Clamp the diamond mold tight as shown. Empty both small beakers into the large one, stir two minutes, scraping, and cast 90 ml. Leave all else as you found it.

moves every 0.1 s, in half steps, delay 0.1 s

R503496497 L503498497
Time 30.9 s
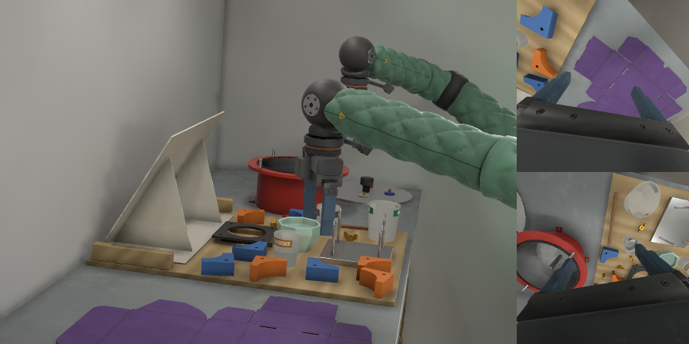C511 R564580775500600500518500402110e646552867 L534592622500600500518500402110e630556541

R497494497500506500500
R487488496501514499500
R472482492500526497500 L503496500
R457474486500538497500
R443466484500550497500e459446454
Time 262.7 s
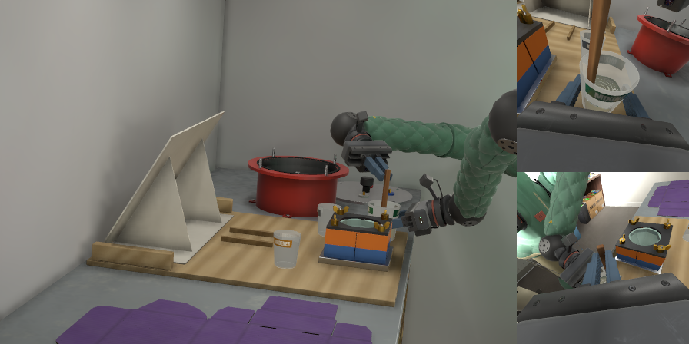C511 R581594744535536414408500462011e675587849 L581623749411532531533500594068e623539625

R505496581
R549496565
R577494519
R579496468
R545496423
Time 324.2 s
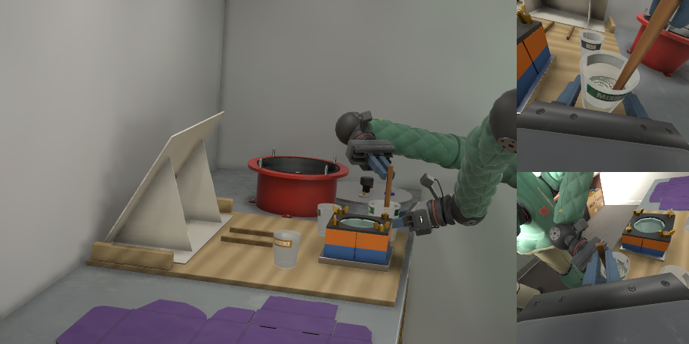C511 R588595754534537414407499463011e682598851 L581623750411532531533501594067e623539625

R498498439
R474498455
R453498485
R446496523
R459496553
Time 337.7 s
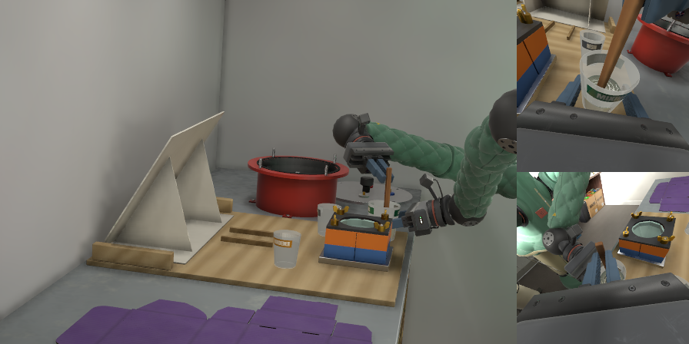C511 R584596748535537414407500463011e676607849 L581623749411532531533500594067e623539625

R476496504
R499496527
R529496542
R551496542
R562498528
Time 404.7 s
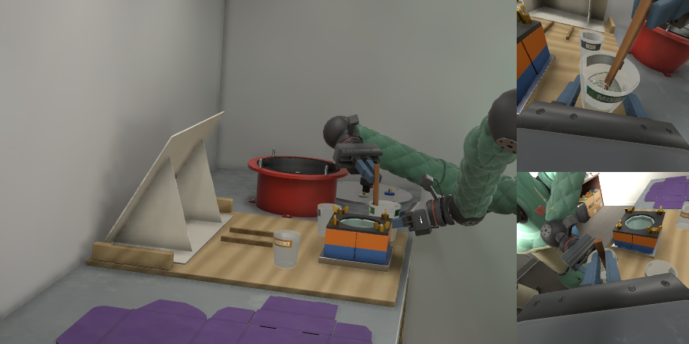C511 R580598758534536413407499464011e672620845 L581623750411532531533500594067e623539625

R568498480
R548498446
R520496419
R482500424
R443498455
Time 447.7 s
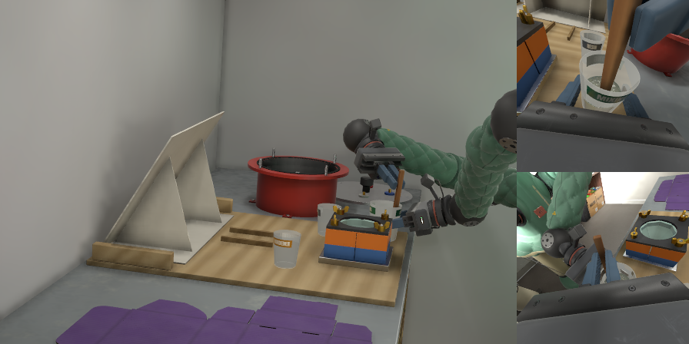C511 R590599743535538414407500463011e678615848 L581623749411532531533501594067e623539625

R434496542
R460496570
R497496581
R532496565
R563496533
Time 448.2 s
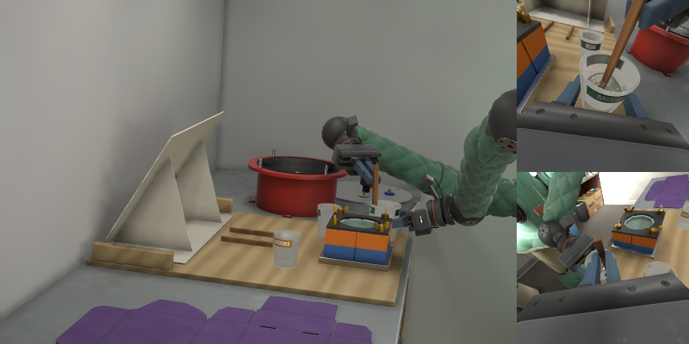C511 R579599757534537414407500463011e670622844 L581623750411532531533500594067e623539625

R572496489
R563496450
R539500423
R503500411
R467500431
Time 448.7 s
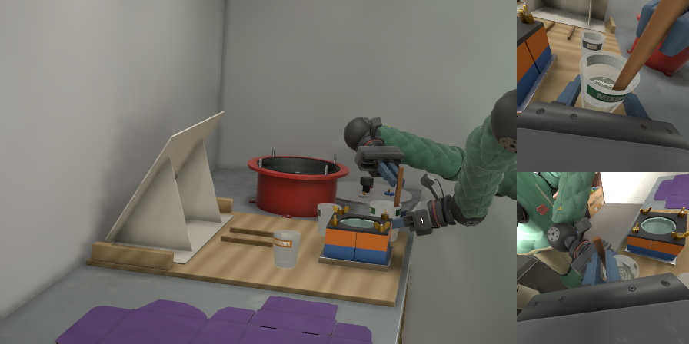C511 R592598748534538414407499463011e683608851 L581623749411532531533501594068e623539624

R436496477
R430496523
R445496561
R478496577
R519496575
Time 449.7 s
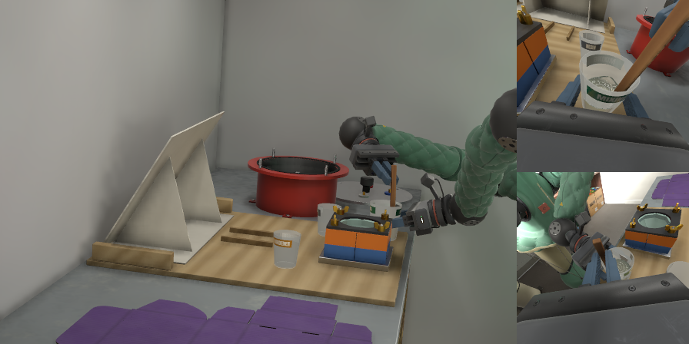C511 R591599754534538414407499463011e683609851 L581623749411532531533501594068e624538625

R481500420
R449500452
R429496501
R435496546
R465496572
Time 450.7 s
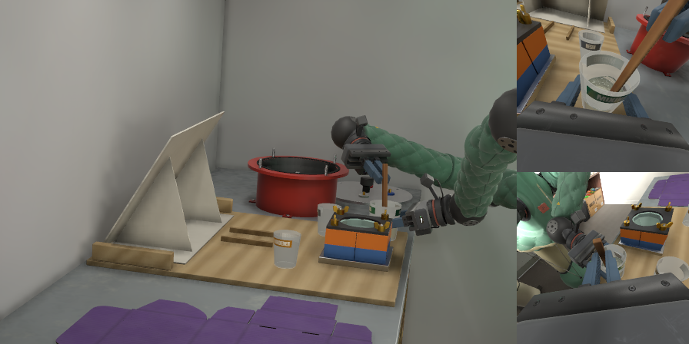C511 R586599758534537414407499463011e679615848 L581623750411532531533501594067e624538625

R533500418
R498500414
R457500438
R433496479
R431496528
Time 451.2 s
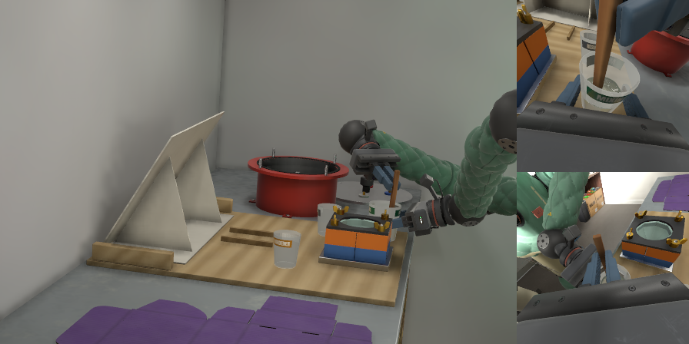C511 R586599743535538414407500462011e674621845 L581623749411532531533500594068e623539625

R450496563
R482496581
R522496569
R557496542
R572496504
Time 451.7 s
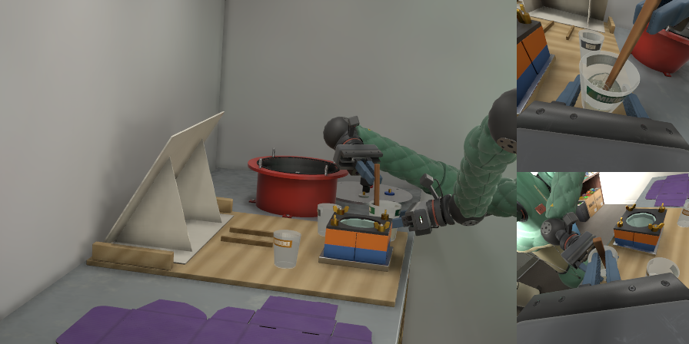C511 R581599758534537414407499463011e672622844 L581623750411532531533501594068e624539625

R569496461
R546500430
R513500412
R477500424
R443498461
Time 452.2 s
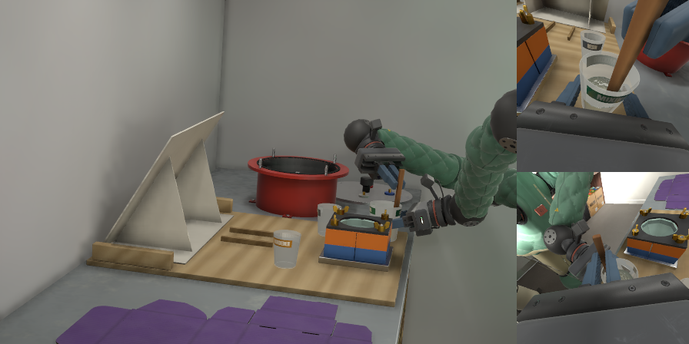C511 R591599745535538414407500463011e680615849 L581623749411532531533501594068e623539624

R429496509
R437496550
R467496574
R506496579
R540496559
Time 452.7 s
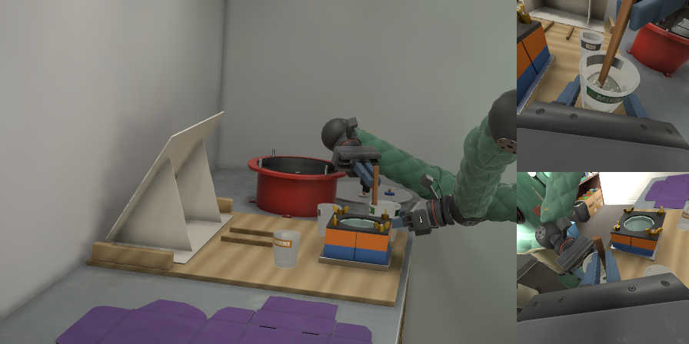C511 R578599754535537414407500463011e668626842 L581623750411532531533500594068e623539625

R568496522
R570496477
R557496439
R528500418
R491500415
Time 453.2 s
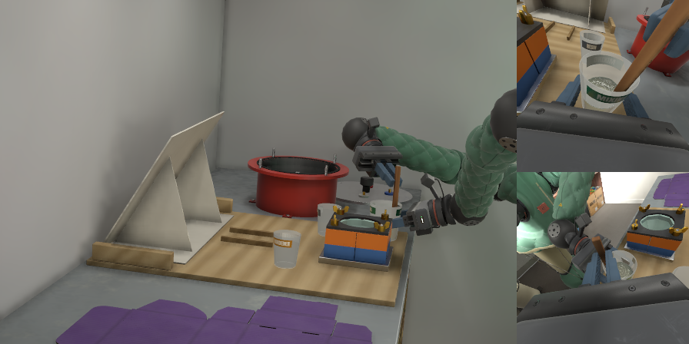C511 R592599751534538414407499463011e683612850 L581623749411532531533500594068e623539624

R457500441
R432496487
R431496536
R453496571
R489498579
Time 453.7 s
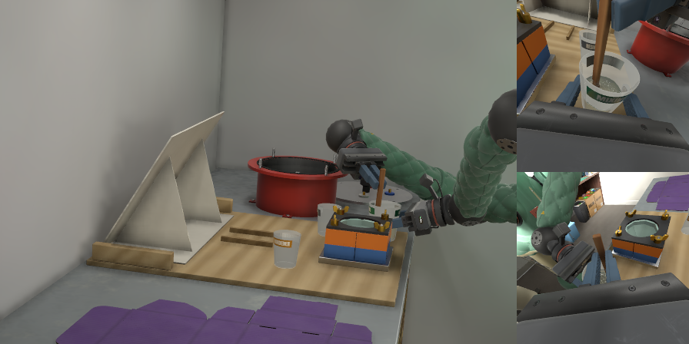C511 R579599747535537414407500463011e667627841 L581623750411532531533500594068e623539625

R529498570
R557496539
R572494498
R565496457
R543498422
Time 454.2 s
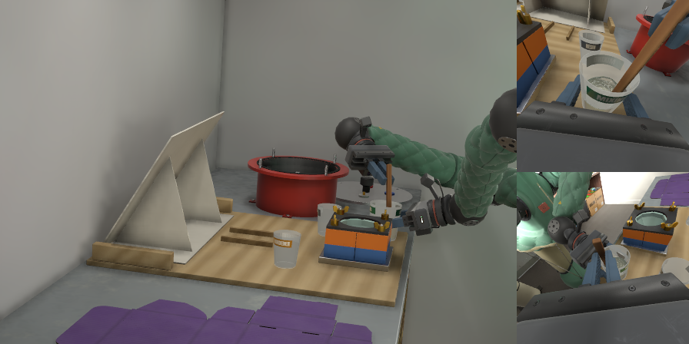C511 R589599757534537414407499463011e681615849 L581623750411532531533501594068e624538625

R508500415
R468500430
R440498467
R428496516
R440496556
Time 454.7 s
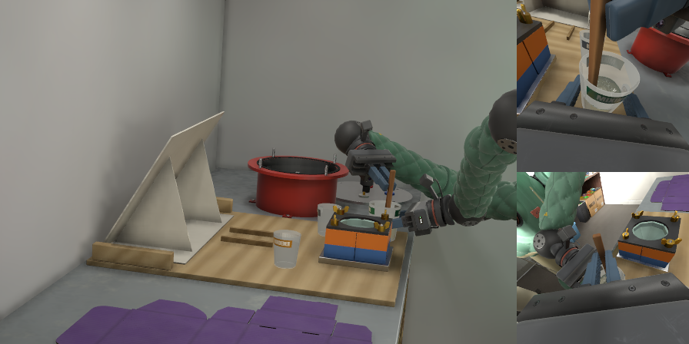C511 R584599743535537414407500463011e671625843 L581623750411532531533500594068e623539625

R474498578
R513498566
R548496536
R555494509
R535494498
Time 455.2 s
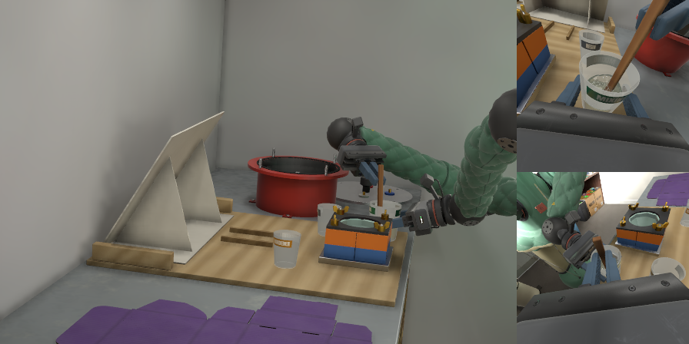C511 R584600757534537414407499463011e674621846 L581623750411532531533500594068e624539625

hold
hold
R501498499
hold
hold
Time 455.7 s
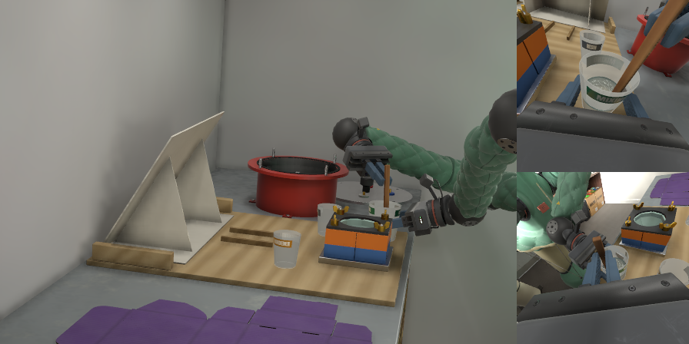C511 R586600757535537414407500463011e678618848 L581623750411532531533500594068e623539625

hold
hold
hold
hold
hold
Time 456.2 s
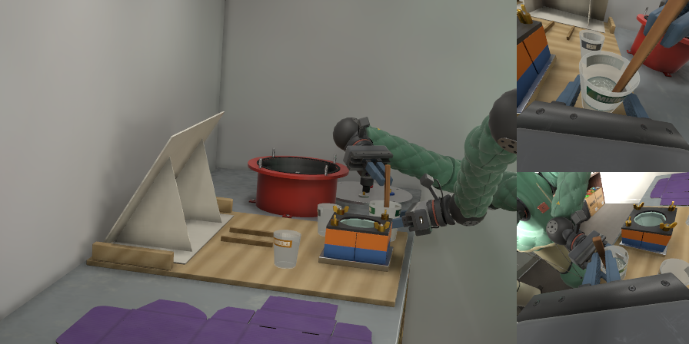C511 R586599757534537414407500463011e678617848 L581623750411532531533500594067e623539625

hold
hold
hold
hold
hold
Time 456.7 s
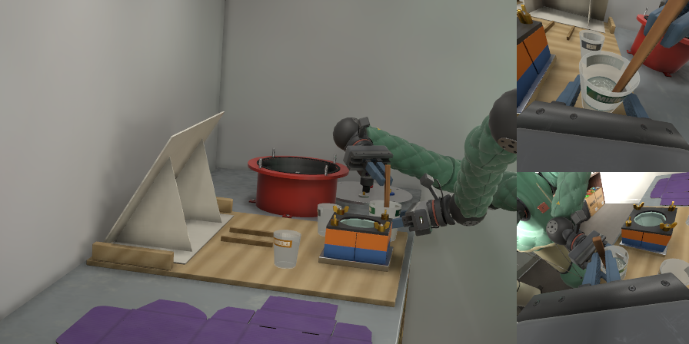C511 R586599757534537414407500463011e678617848 L581623750411532531533500594067e623539625

hold
R500480489
R497462477
R494444472
R496434476
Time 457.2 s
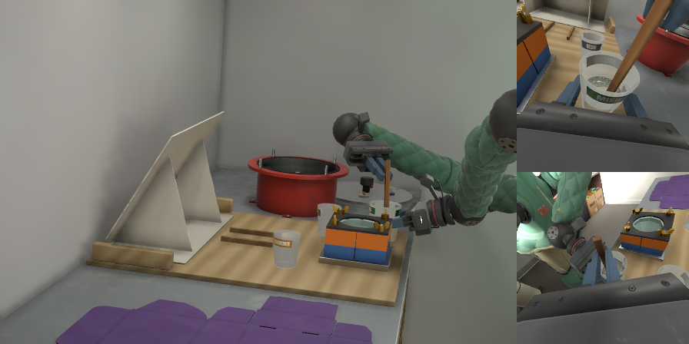C511 R585595754535538414407500463011e675619847 L581623750411532531533500594068e623539625

R498420484
R501414493
R503426497
R503448497
R500462497503506500500
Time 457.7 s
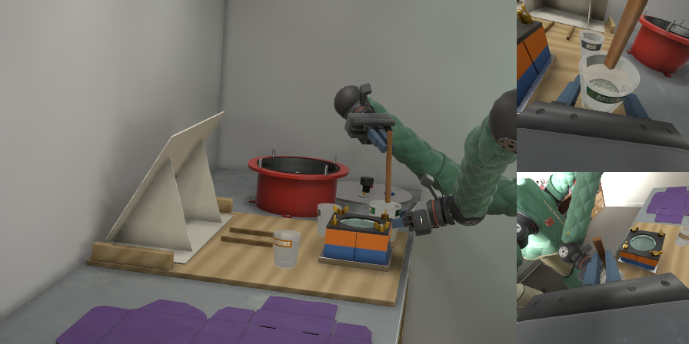C511 R584577752534538414407500463011e665620842 L581623750411532531533500594067e623539625

R496474501508512500500
R490488504517522500500
R484504504524530501500
R479516507533538501500
R477522509535544501500
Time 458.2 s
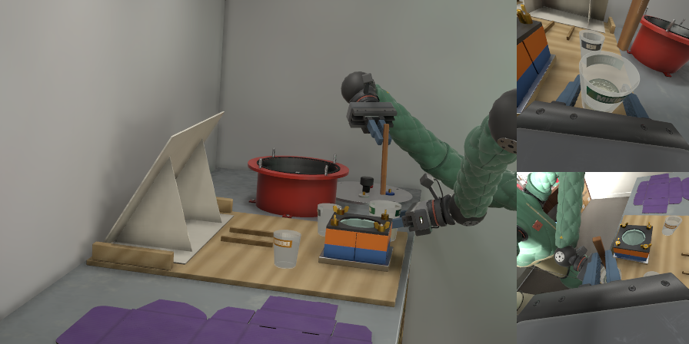C511 R581575753520549415402504479011e666614843 L581623750411532531533500594067e623539625

R476526510537546500500
R475528512537546500500
R473528513537544500500
R475530514537544500500
R478532514538546498500
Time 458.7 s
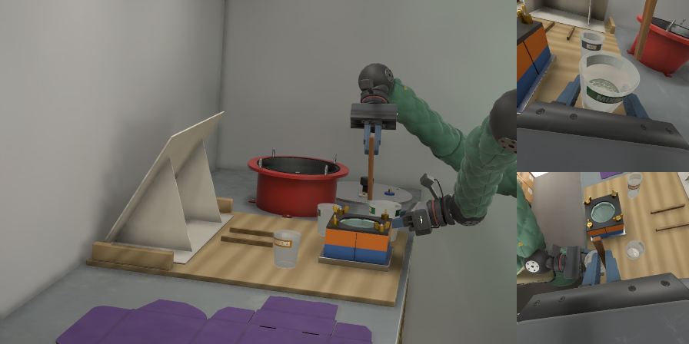C511 R574582756490574434402505520011e673604848 L581623750411532531533500594067e623539625

R480530517537546497500
R482528516534544491500
R483528514532544484500
R483530514531546480500
R486530514529546479500
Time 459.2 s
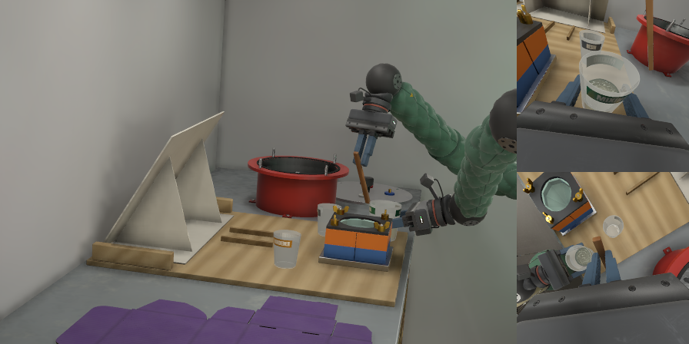C511 R568591761477591467419500558011e667604845 L581623750411532531533500594067e623539625

R489528514525546474500e449508472
R490528513522546472500e456492476
R492526511518544467500e459480479
R493528510514544466500e464474482
R494524509510540467500e474478486
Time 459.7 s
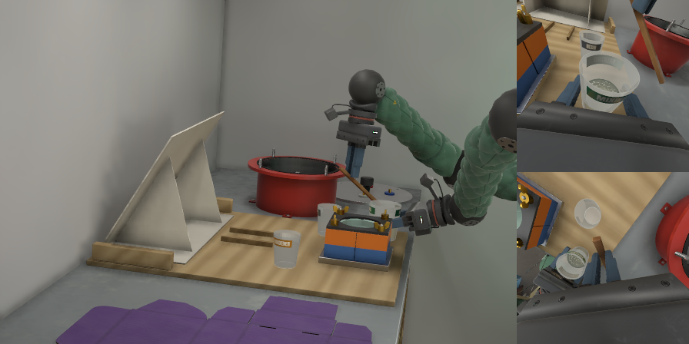C511 R565600764494600493449503586011e655604839 L581623750411532531533500594068e623538625

R494520506507534473500e483462492
R497522506507532476500e490454496 Le496512504
R497522506508534474500e489452494 Le497516503
R496520504507536473500e484448490 Le496510504
R494526503507534473500e483458489 Le496510504
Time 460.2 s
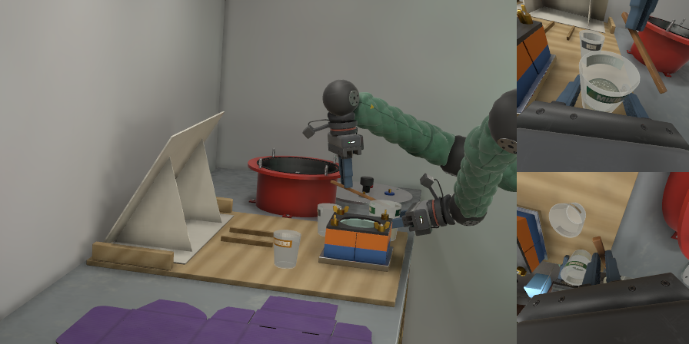C511 R563606766517598498479506598011e651593837 L581623750411532531533500594068e623539625

R496526504507530476500e480470486
R496530504507530476500e479478485
R497534503507528479500e479480485
R496546501505524483500e486490489
R497554500504518487500e489500492
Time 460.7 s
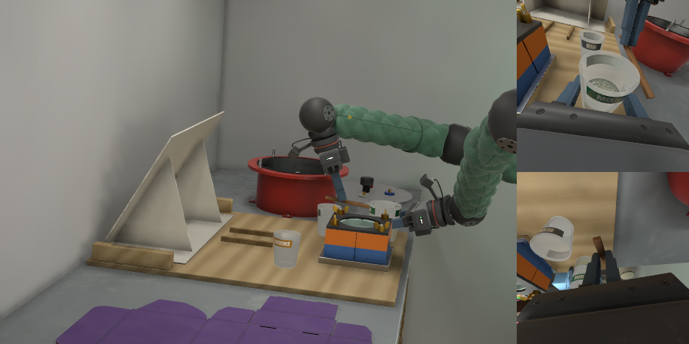C511 R561615768537593496507501600011e648584835 L581623750411532531533500594067e623539625

R501560499
R501554499
R503540500500500500500
R501522499
R503508497
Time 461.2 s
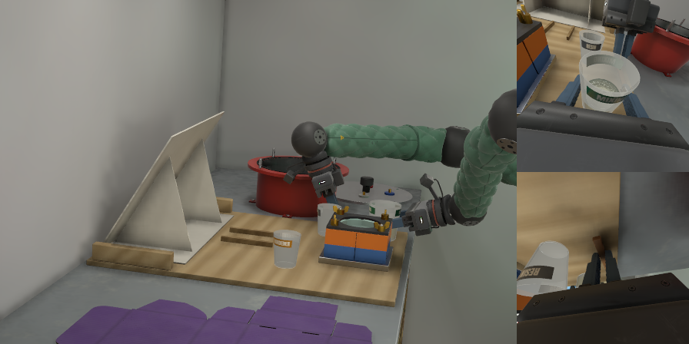C511 R561629768542591494513500599011e647586834 L581623750411532531533500594067e623539625

hold
hold
hold
R501496499
hold
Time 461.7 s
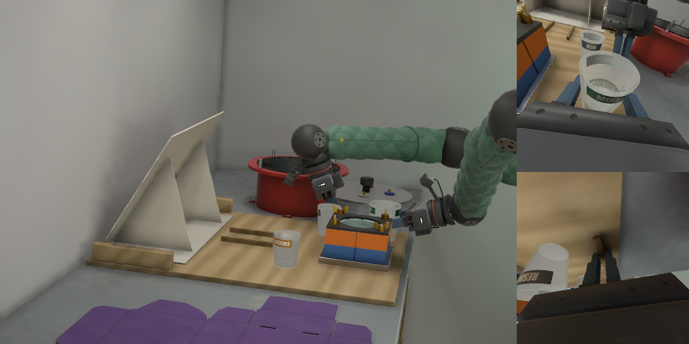C511 R561630768541591495513500599011e647586835 L581623750411532531533500594067e623539625

R500496497
R500496497
R500496497
hold
R501496499
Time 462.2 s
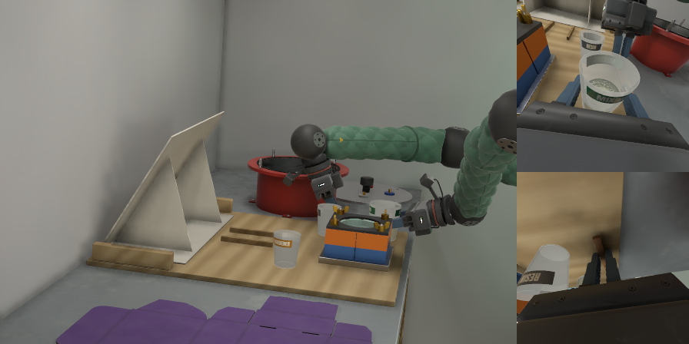C511 R561630768541591495513500599011e647586834 L581623750411532531533500594067e623539625

R501494499
R501478499
R503456497
R504426499499496504500
R506406497497488509500
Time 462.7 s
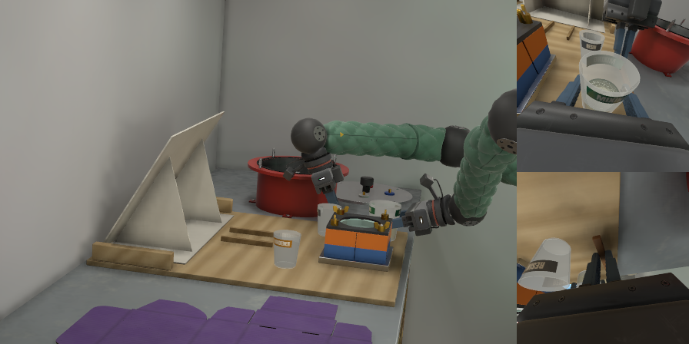C511 R561625768541591495513500599011e647586834 L581623750411532531533500594067e623539625

R508400494495476520500e504478501
R511414491492464528500e514482508
R514430491489458534500e523490514
R514444491489456534500e530496518
R513452490489454537500
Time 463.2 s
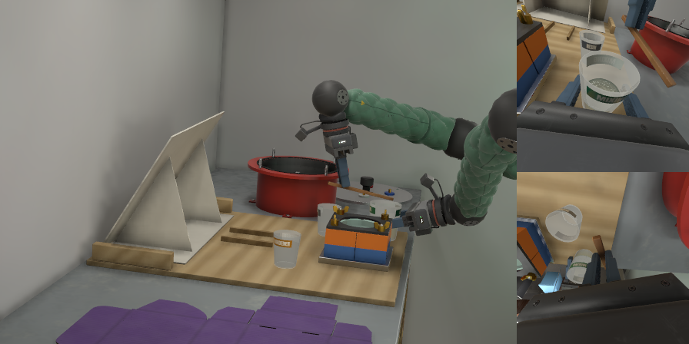C511 R563604766521598497485507599011e651581836 L581623750411532531533500594067e623538625

R513456487489454537500
R513462487489454537500
R513464487488454535500
R514466486488454535500
R514466486486454534500
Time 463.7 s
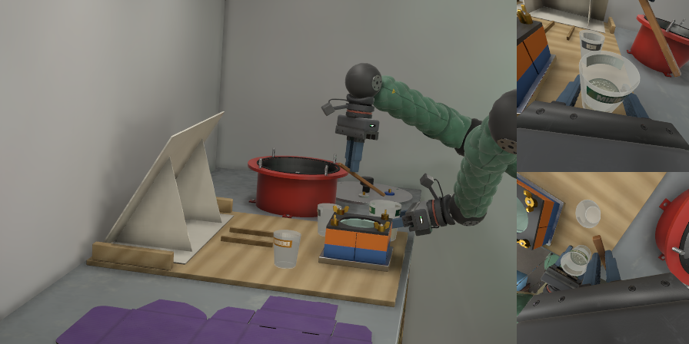C511 R565594764492599490445504583011e661581842 L581623750411532531533500594067e623539625

R517466483480454531500
R518468481475454526500
R520468480471454521500
R520468480469454520500
R522466480465454513500
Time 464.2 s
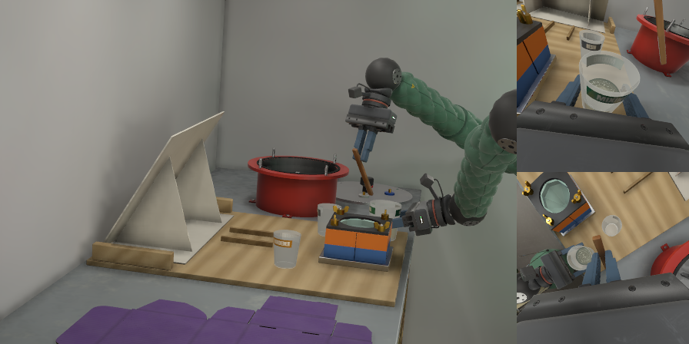C511 R569587760477590464415500553011e673585848 L581623750411532531533500594067e623539625

R525466480463456506500
R528466480462454502500
R528468480462454502500
R530468481462456502500
R528470486465458502500
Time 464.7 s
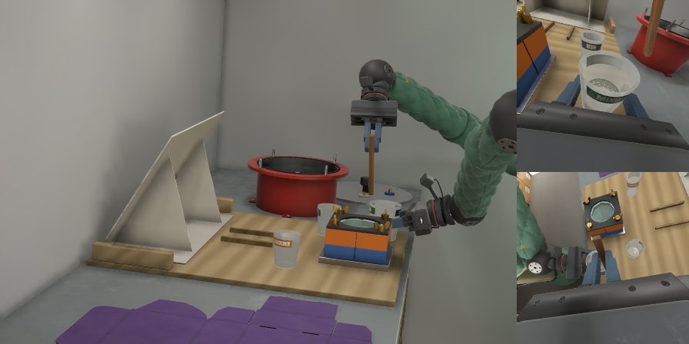C511 R575579755495572430401507515011e679587850 L581623750411532531533500594067e623539625

R527474487467462502500
R524478487472466500500
R523480488475468500500e487496493
R521482490476470502500
R523486491476472502500
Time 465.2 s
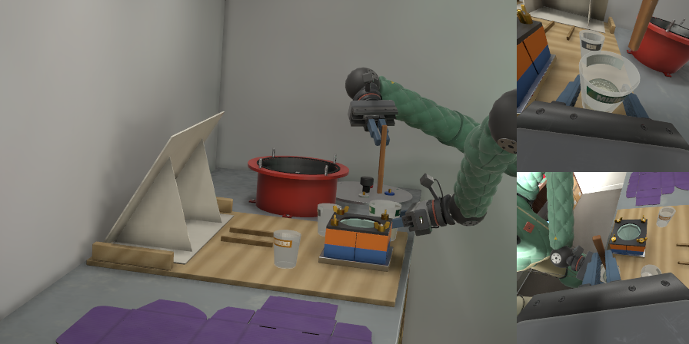C511 R581574752518551416402505481011e678588850 L581623750411532531533500594067e623539625

R520494491477472500500
R516504496483478500500
R511512494489486500500
R508510497494492500500
hold
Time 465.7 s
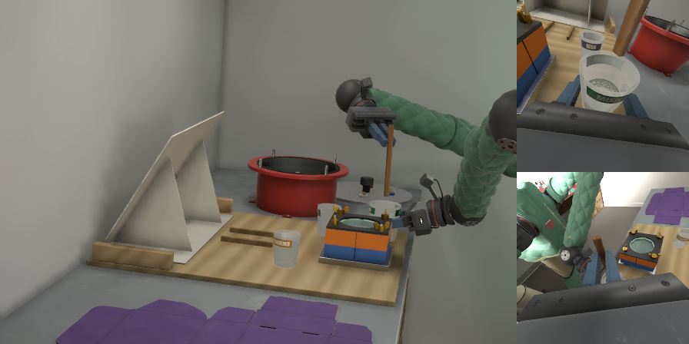C511 R584575751534538414407500463011e676588849 L581623750411532531533500594067e623539625

hold
R503512497
R503532497
R501552499
R501566499500502500500
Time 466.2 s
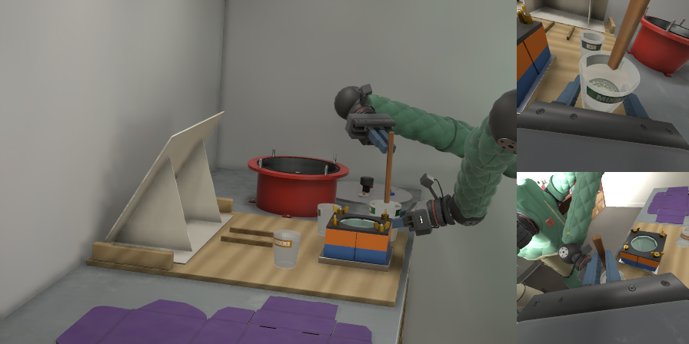C511 R585580751535537414407500462011e676589850 L581623750411532531533500594067e623539625

R503568497
R503566497
R504552499
R504536499501500501500
R501516499
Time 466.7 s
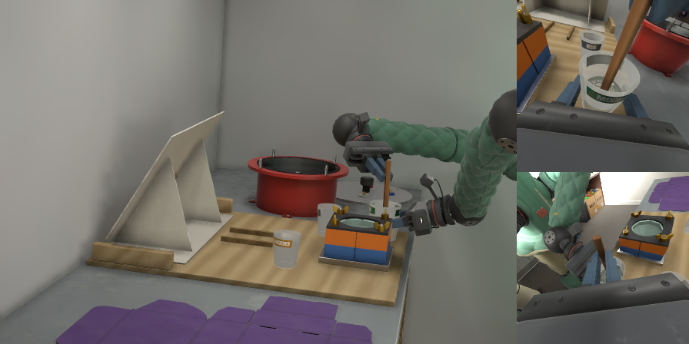C511 R585597751534537414407500463011e679591851 L581623750411532531533500594067e623539625

hold
hold
hold
R504496499
R504500499499500501500
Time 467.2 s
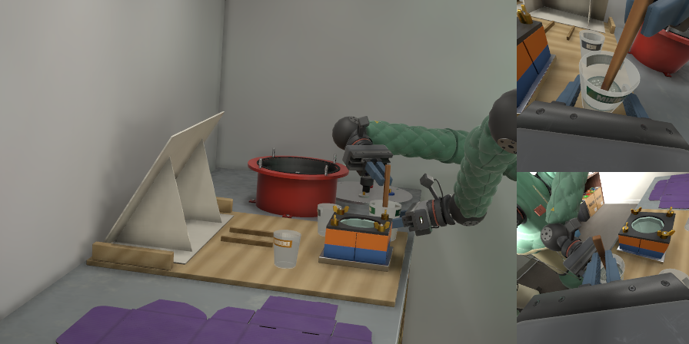C511 R585598751534538414407500463011e680592851 L581623750411532531533500594067e623539625

R504504499
R501504499
R501506499
R503506497
R503496497
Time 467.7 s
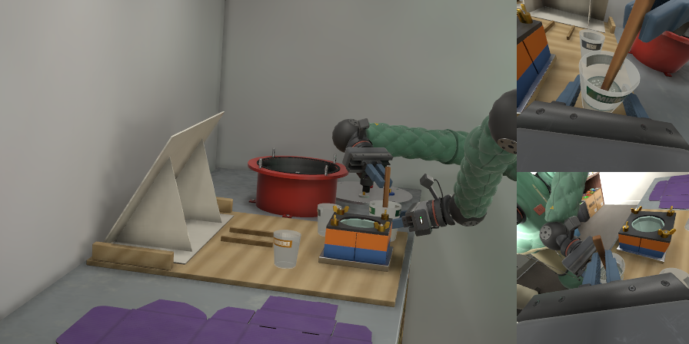C511 R585600751534537413407499463011e680592851 L581623750411532531533500594067e623539625

hold
hold
hold
hold
hold
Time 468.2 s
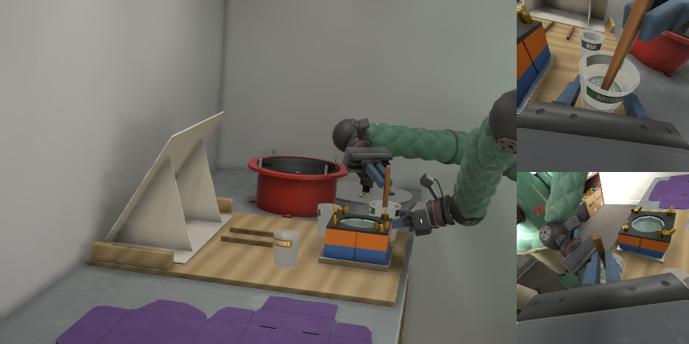C511 R585599751534537414407499463011e680592851 L581623750411532531533500594067e623539625

R499496507
R490496521
R478498523501500499500
R467498502
R470498476
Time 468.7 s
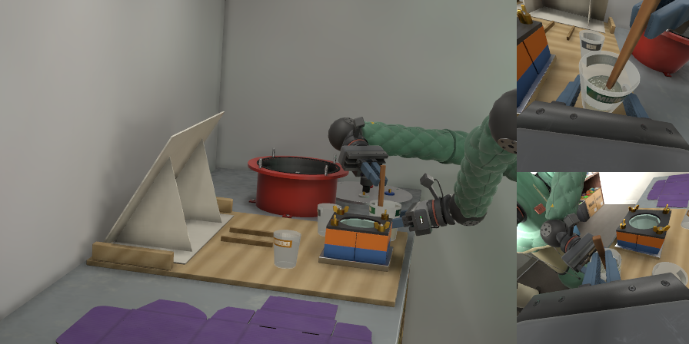C511 R581599754534537414407500463011e679592851 L581623750411532531533501594067e623539625

R488496455
R512496448
R535496450499500501500
R549496464
R555496484
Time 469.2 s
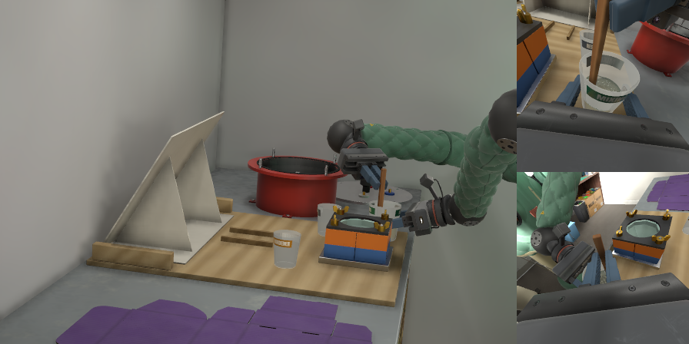C511 R582599744535537414407500463011e674592849 L581623750411532531533500594067e623539625

R552498507
R541498529
R523498548
R506498557
R489498554
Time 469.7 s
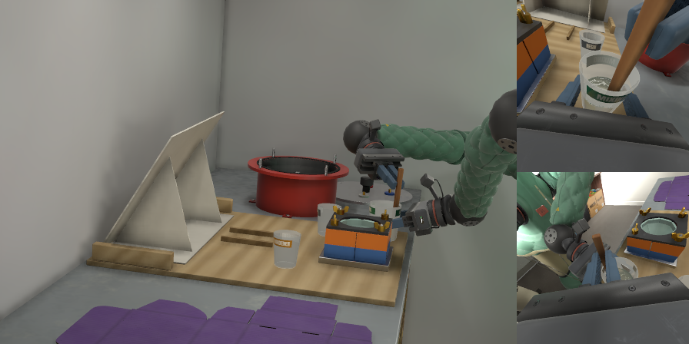C511 R592599750534536413407499463011e685592852 L581623750411532531533500594068e623539625

R474498544
R461498529
R453496510
R453496488
R464496468
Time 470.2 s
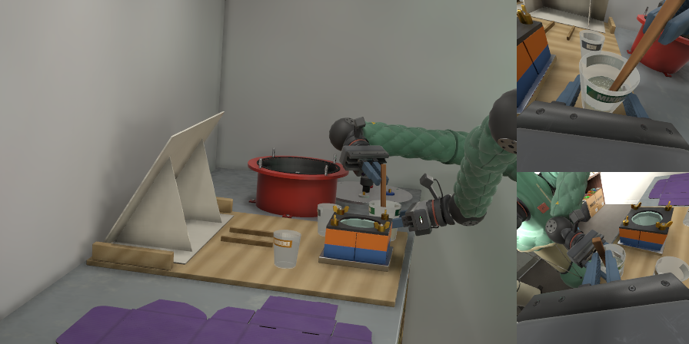C511 R582600758535537414407500463011e682592851 L581623750411532531533500594067e623539625

R480498452
R498498445
R515498445
R532498450
R546500461
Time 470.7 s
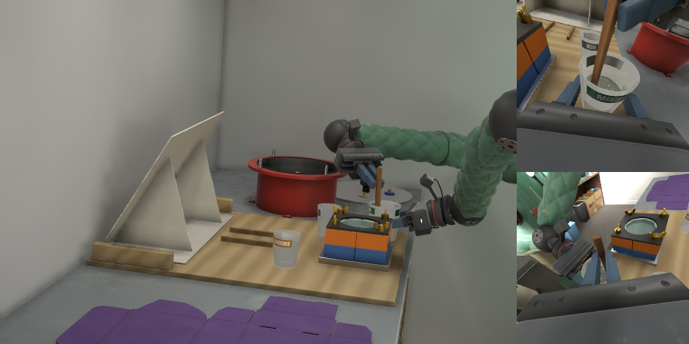C511 R580600746535537414407500462011e674593849 L581623750411532531533500594067e623539625

R555500484
R555498507
R543498531
R526498548
R506498557
